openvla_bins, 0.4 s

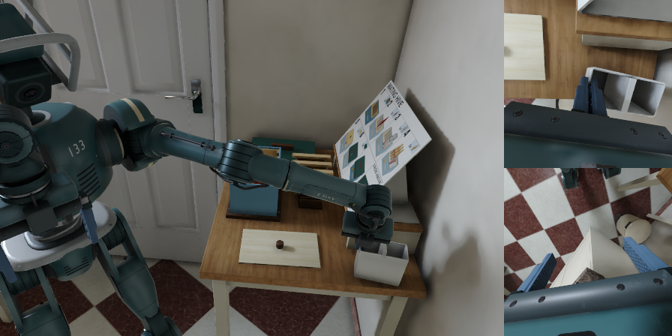R -311 132 556, -1 84 55, 75 -35 56, 110. L 281 200 923, 8 61 79, 97 15 -21, 2. Base. Camera 762, 1 -84 -54

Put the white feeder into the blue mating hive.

128 128 128 128 128 128 255 112 124 128 128 128 128 0 128 128 128
